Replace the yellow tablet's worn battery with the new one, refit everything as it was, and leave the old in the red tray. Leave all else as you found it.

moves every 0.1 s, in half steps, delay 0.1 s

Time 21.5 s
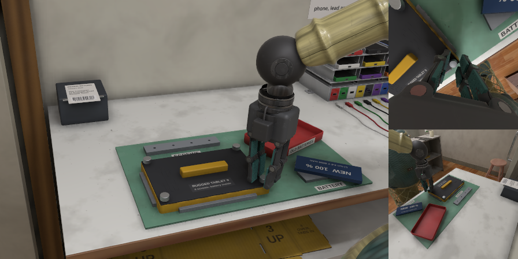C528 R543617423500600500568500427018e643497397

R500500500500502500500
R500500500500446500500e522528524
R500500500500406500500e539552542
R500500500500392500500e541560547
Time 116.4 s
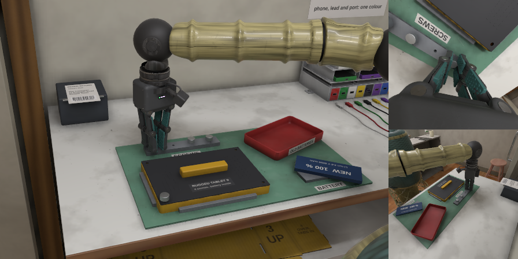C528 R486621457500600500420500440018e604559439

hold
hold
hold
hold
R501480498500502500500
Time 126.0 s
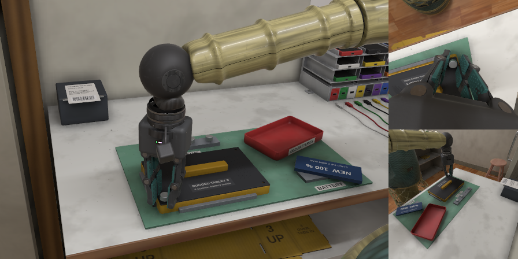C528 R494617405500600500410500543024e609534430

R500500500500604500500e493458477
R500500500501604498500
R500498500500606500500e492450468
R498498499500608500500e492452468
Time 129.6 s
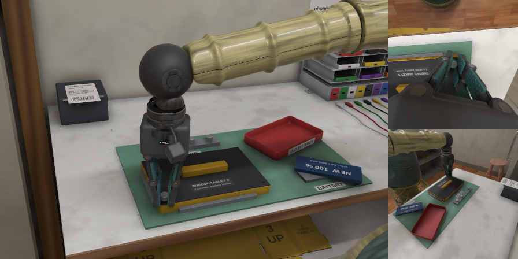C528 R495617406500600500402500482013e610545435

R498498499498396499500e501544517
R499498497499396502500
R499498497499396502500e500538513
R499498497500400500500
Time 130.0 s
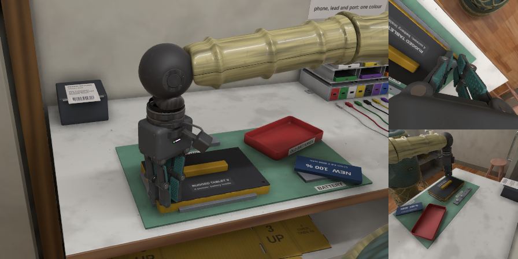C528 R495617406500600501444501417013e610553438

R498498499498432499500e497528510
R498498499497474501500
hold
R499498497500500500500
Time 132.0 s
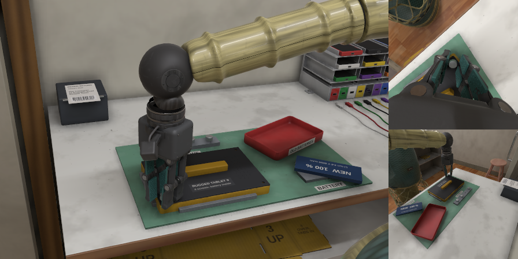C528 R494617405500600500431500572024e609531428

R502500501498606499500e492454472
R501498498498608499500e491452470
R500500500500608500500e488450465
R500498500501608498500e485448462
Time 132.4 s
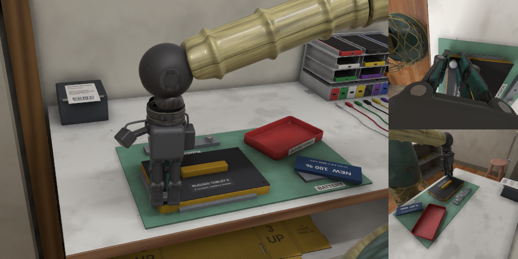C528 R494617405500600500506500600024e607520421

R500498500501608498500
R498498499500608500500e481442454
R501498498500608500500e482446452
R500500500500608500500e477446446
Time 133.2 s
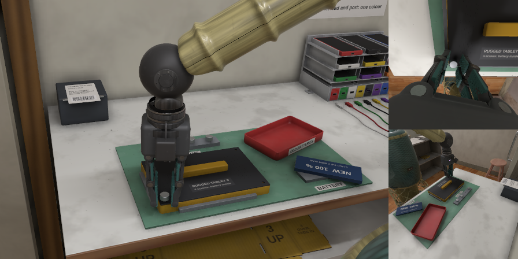C528 R495617405500600500599500485024e595495397

R498500499500608500500
R500498500502596501483e462460431
R500498500502554501500
R500500500500502500500
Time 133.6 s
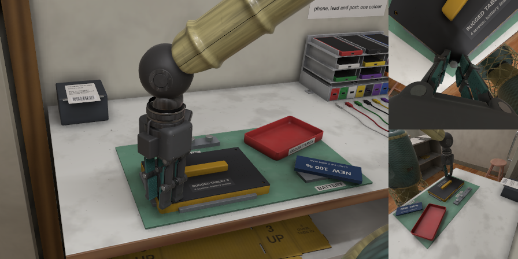C528 R494617405500600500562500422018e588487383

R499500502500446500500
R500500500500406500500e540540570
R500500500500390500500
R498500499497390501500e544556579
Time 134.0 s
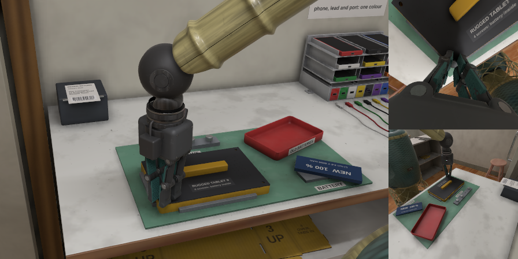C528 R495617405500600500591500458013e594494395

R498500499498390499500e542562579
R498500499497390501500
R498500499497390501500e533562566
R499500497499390502500e528564562
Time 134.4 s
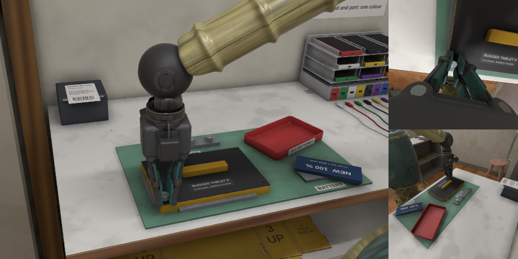C528 R495617405500600500592500540013e602507410

R498500499499390502500
R498500499497392501500e521560551
R498500499497392501500e519564550
R498500499499390502500e517560544
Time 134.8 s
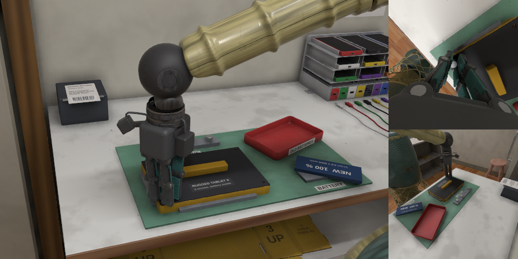C528 R495617406500600500532500595013e606519421

R499500497499390502500e513558538
R499500497499392502500e512556535
R499500497499394502500
R499500497497396501500e508550528
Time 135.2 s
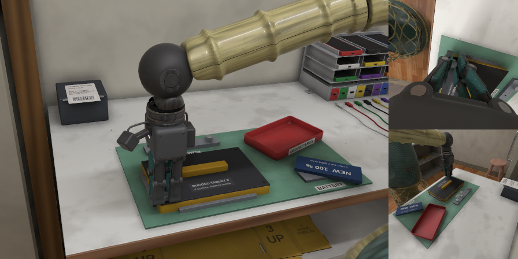C528 R495617406500600500451500587013e609530428

R499500497498396499500e506552527
R498500499500396500500e505550525
R498500499499396502500
R499500497497396501500e502542520
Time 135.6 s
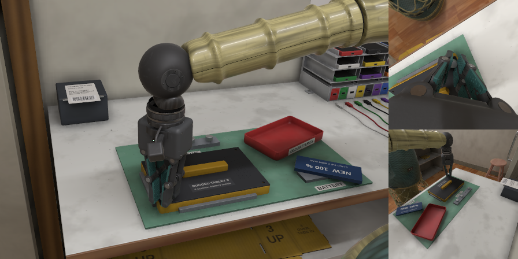C528 R495617406500600500403500525013e610541433

R499500497500396500500e502544520
R499500497500398500500
R499498497497398501500e499540515
R499498497497396501500e499544516
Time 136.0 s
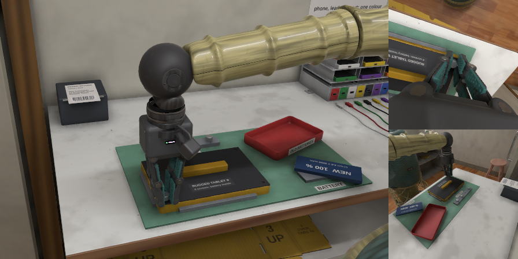C528 R495617406500600501414500449013e610549437

R498500499499396502500e498540514
R498498499499396502500e496538511
R498498499500424500500
R498498499500468500500
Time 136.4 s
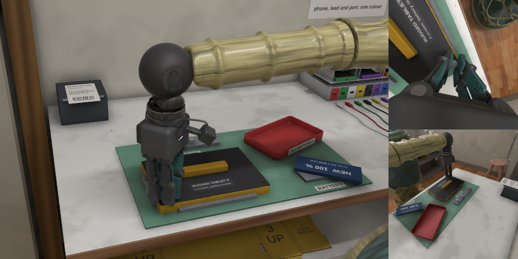C528 R495617406500600500474500403013e609557439

hold
hold
R498498499500500500511
R498498499500508500500
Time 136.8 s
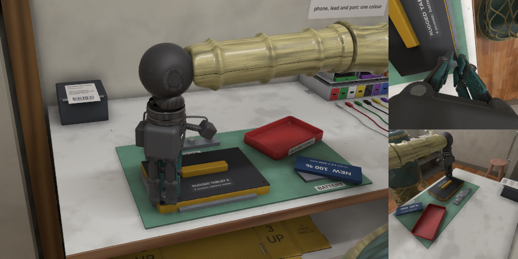C528 R495617406500600500481500402013e610557439

R498500499500546500500e501488496
R501500498500584500500e502478492
R501500498500600500500
R500498500500604500500e502464488
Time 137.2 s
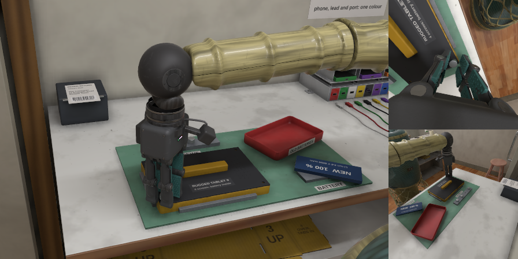C528 R495617405500600500442500419024e610552437

R498498499500604500500
R500500500500604500500e501462485
R501500498500604500500e501466485
R500500500500604500500
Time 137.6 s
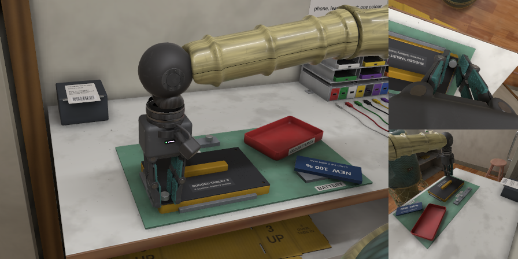C528 R495617405500600500401500485024e610544434

R500500500500604500500e498456480
R499498497500602500500e497462482
R500500500500602500500
R500500500500604500500e495456477
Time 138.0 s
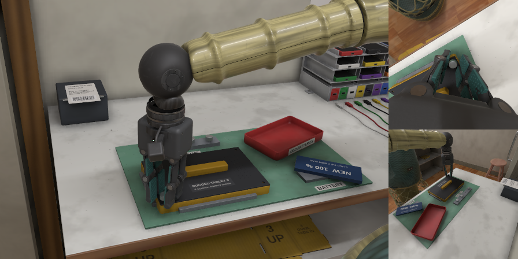C528 R495617405500600500420500560024e609534430

R500498500500604500500
R500500500500606500500e492454472
R500498500500608500500
R500498500500608500500e488450465
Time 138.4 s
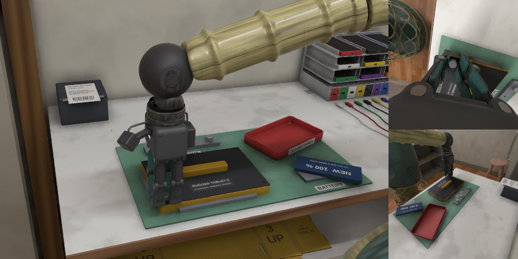C528 R495617405500600500489500599024e607523423

R500498500500608500500
R500500500498610499500e484446459
R499498497500610500500e482448458
R498498499500608500500
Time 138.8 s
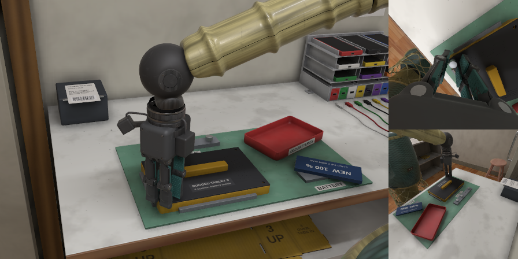C528 R495617405500600500567500575024e604511414

R500500500500608500500e476444446
R500498500500608500500
R500500500500608500500e468444437
R500498500501608498500
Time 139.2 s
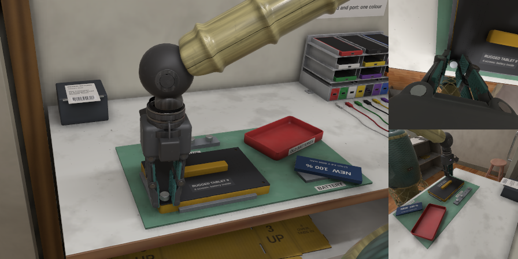C528 R494617406500600500600500501024e598498401

R500500500500608500500e462450431
R500500500500608500500
R502498501500588500483e465464438
R500498500500544500500
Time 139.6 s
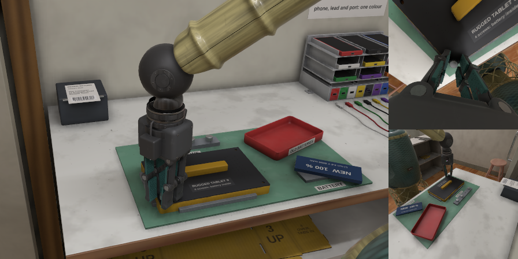C528 R495617406500600500569500428023e589488386

R500500500500490500500
R500500500500436500500e527528547
R498500499500402500500
R498500499500390500500e544554579
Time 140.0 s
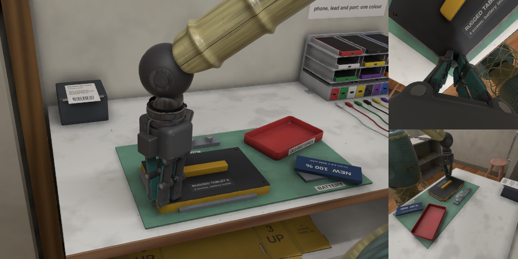C528 R495617405500600500582500443013e593493393

R498500499499388502500
R498500499497390501500e539560574
R499500497497390501500e535562568
R499500497497390501500e530564562
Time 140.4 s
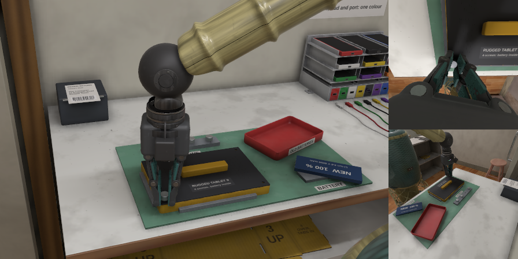C528 R495617406500600501597500524013e601505408

R499500497497392501500e525564559
R498500499497392501500e523562554
R498500499500390500500e520560549
R498500499499390502500
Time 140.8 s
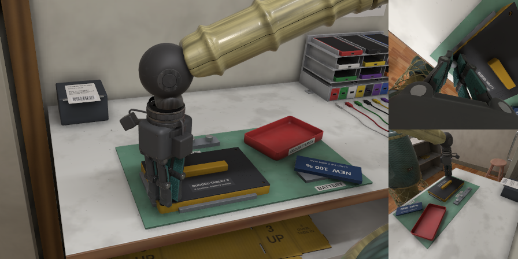C528 R495617405500600500547500588013e606518420

R498500499497392501500e514558540
R498498499498392499500e512558540
R498498499499392502500
R499500497499394502500e509552530
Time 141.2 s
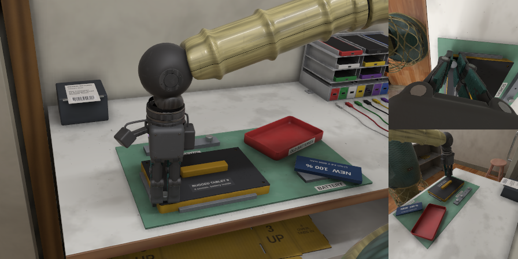C528 R495617406500600500466500594013e608529427

R499500497499394502500
R498498499497396501500e505550525
R498498499500396500500e503550524
R498500499499396502500
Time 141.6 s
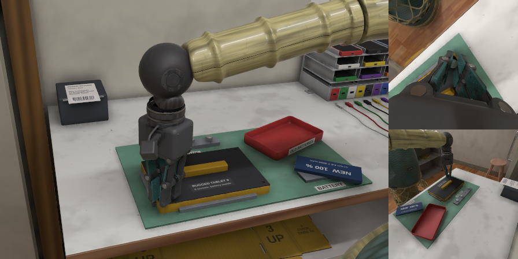C528 R495617406500600500409500541013e610540433

R498500499499396502500e503542518
R499498497500396500500e501544517
R498498499500396500500
R499498497499396502500e499538515
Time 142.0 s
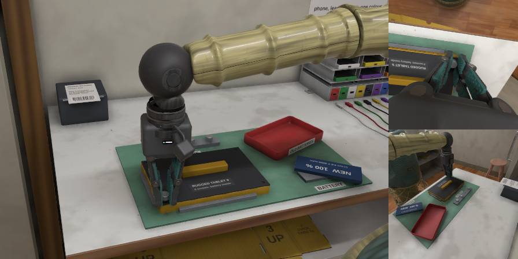C528 R495617406500600500407500463013e610549436

R499498497499396502500e499542515
R498498499500396500500e500536513
R498498499500400500500e498536512
R498498499499434502500
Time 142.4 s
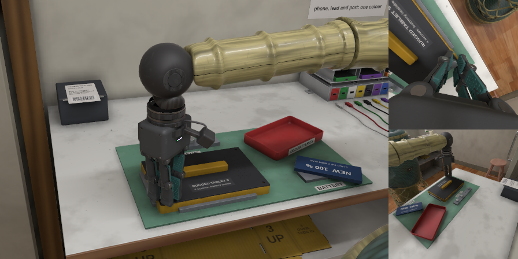C528 R495617406500600500462500408013e610557439

R498498499500474500500
hold
hold
R498498499499502502511
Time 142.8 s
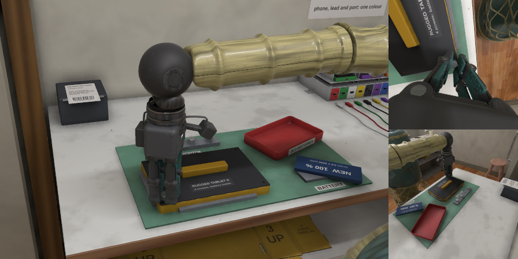C528 R495617406500600500482500402013e609558439

R498498499499510502500
R498498499500546500500e499486496
R499500497501584498500
R501500498500600500500e502466488
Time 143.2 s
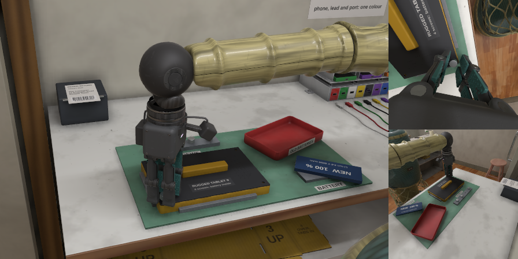C528 R494617406500600500458500409024e609554438

R500498500500602500500e503472490
R502500501498604499500
R498500499500604500500e501460485
R499500497500604500500e501464485
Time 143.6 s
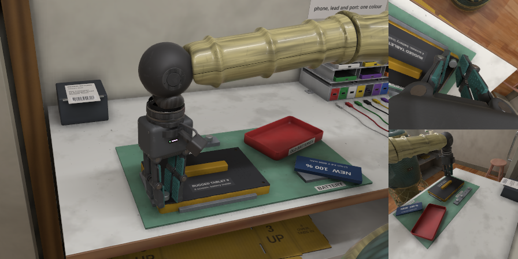C528 R495617406500600500406500466024e610547436

R500500500500604500500e501462484
R500498500500602500500e499460483
R501498498500602500500
R500500500500604500500e497456478
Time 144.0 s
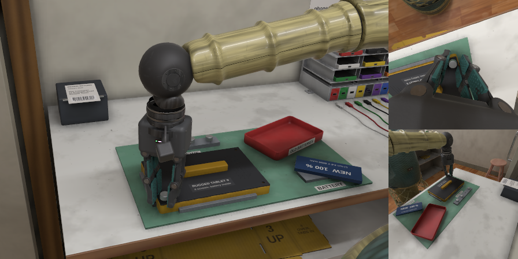C528 R494617405500600500410500543024e610537431

R500500500500604500500e494462479
R500500500500604500500
R500498500500606500500e492452472
R500498500500608500500
